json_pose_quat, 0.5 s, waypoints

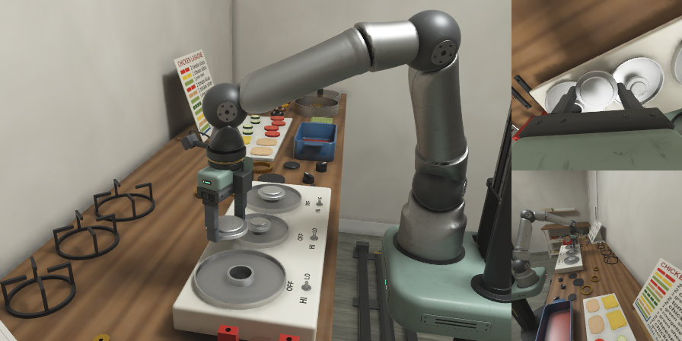R 464 288 115, 0 0 -100, -35 -94 0, 76. Base. Camera 277 986 518, 17 -91 -38, -98 -19 1
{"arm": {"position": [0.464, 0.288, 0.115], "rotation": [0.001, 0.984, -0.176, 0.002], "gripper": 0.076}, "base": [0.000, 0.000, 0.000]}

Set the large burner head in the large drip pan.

{"arm": {"position": [0.426, 0.366, 0.106], "rotation": [0.000, 0.985, -0.175, 0.001], "gripper": 0.062}}
